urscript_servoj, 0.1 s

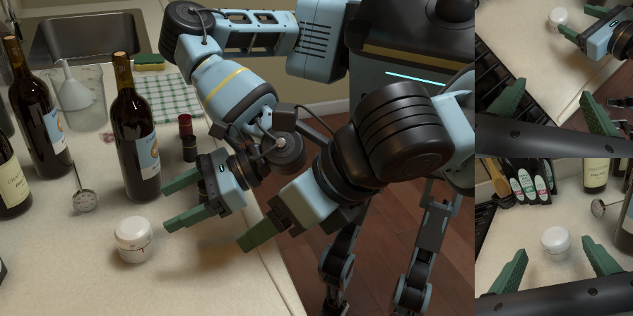R joints -47 143 63 113 40 -107 -57, 582 -308 94, 61 -68 -41, -75 -66 -1, 78. L joints 135 -3 -97 42 -50 71 -59, 626 -109 194, 6 -57 -82, -97 15 -17, 78. Torso joints 401. Camera 957 38 574, -69 -40 -61, -50 87 0
servoj([-0.8215, 2.4895, 1.1053, 1.9795, 0.6928, -1.8692, -0.9960]) # right
rq_move(74) # right
servoj([2.3476, -0.0517, -1.6880, 0.7372, -0.8757, 1.2335, -1.0300]) # left
rq_move(75) # left
set_torso([0.401])

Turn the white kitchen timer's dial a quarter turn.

servoj([-0.8046, 2.4970, 1.1170, 1.9904, 0.7180, -1.8894, -0.9988]) # right
servoj([2.3472, -0.0524, -1.6881, 0.7357, -0.8759, 1.2336, -1.0305]) # left
